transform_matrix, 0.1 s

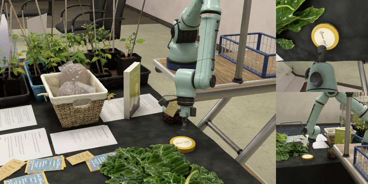R 471 430 67, 12 26 -96, -6 -96 -27, 40. Camera 997 1488 705, -28 -88 -38, -95 30 1
matrix: 0.991 -0.064 0.115 0.471 -0.093 -0.960 0.263 0.430 0.094 -0.271 -0.958 0.067; gripper: 0.040

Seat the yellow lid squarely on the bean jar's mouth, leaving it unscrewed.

matrix: 0.992 -0.066 0.109 0.472 -0.092 -0.964 0.251 0.431 0.088 -0.259 -0.962 0.064
